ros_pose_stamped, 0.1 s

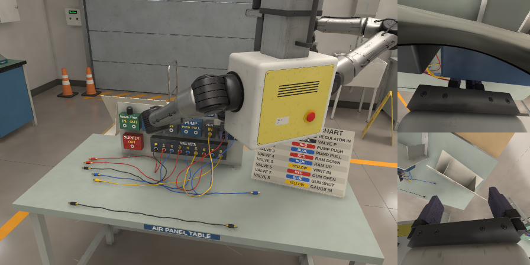R 325 -401 525, 0 0 -100, 0 -100 0, 94. L 355 -14 198, 8 -6 -100, -58 -82 0, 13. Base. Camera -764 652 828, 82 -39 -43, -42 -91 3
right_pose: {position: {x: 0.3248, y: -0.4011, z: 0.5245}, orientation: {x: -1.000, y: 0.001, z: 0.001, w: 0.000}}
right_gripper: {position: 0.0940}
left_pose: {position: {x: 0.3550, y: -0.0137, z: 0.1985}, orientation: {x: 0.952, y: -0.302, z: 0.046, w: 0.015}}
left_gripper: {position: 0.0131}
base: {forward: 0.0000, left: 0.0000, turn_left: 0.000}

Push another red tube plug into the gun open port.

right_pose: {position: {x: 0.3263, y: -0.4021, z: 0.5255}, orientation: {x: -1.000, y: 0.001, z: 0.000, w: 0.000}}
left_pose: {position: {x: 0.3653, y: -0.0210, z: 0.2014}, orientation: {x: 0.951, y: -0.301, z: 0.062, w: 0.021}}
left_gripper: {position: 0.0003}
